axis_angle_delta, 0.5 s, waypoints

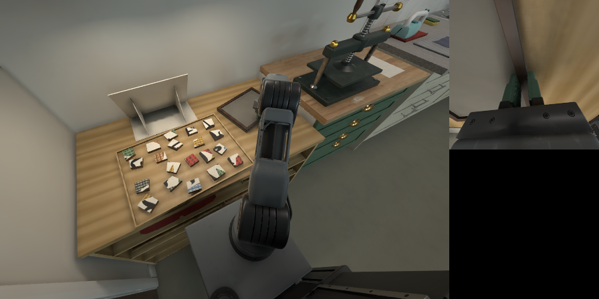R 513 -349 28, 1 0 -100, -96 -26 -1, 16. Base. Head -27 54. Camera 5 133 666, 52 -27 -81, -46 -89 0

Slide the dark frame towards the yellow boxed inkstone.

position: -14.5 -0.9 0.0; rotation: 0.50 0.85 0.13 0.5; gripper: 0.0
base: 0.0 0.0 0.0
